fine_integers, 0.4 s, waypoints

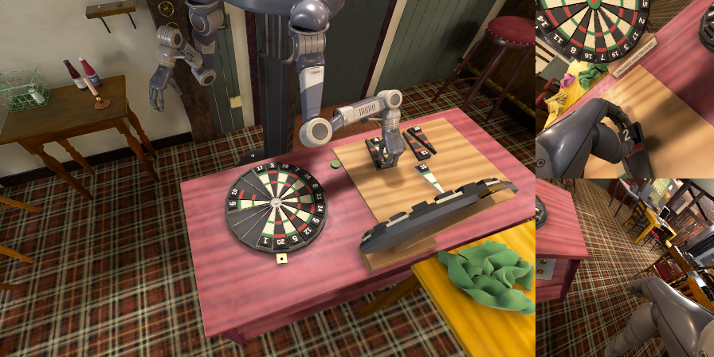R 335 -266 184, 0 0 -100, 100 0 0, 96, tips 15 -12 123, 21 106 124, 4 106 125, -13 107 122, -28 104 102. L 117 592 58, 0 0 -100, -68 -73 0, 21, tips 14 -29 124, 24 -64 125, 6 -66 124, -10 -40 60, -21 -39 55. Base. Camera 904 545 887, -49 -31 -82, -50 87 -3
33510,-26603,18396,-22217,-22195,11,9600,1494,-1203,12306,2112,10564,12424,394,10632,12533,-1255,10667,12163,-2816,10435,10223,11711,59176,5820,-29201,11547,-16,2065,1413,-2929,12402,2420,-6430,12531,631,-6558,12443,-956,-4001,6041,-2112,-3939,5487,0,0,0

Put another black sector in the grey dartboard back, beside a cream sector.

33503,-26604,18399,-22214,-22192,9,9600,1492,-1200,12307,2112,10562,12425,393,10631,12533,-1256,10666,12164,-2816,10434,10224,13994,58045,9316,-28396,13412,34,602,1697,-5017,11712,2202,-5159,12141,589,-5714,12145,-957,-4054,5780,-2116,-4058,5251,2,-1,-1
